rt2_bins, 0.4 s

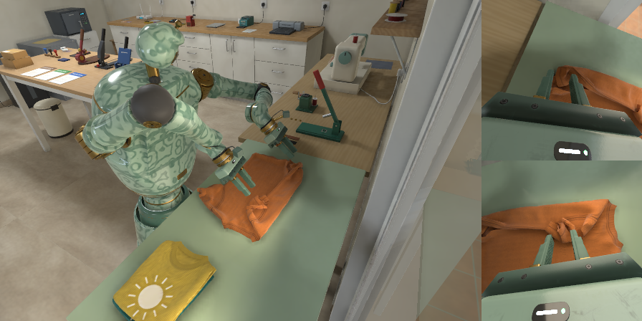R 491 -26 875, 64 7 -76, 11 -99 0, 33. L 538 240 872, 72 7 -69, 11 -99 1, 31. Base. Camera 835 -614 1492, -43 68 -59, 86 51 -4

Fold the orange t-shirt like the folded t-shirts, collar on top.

0 135 129 135 112 147 175 177 133 129 136 109 152 172 175 128 128 128
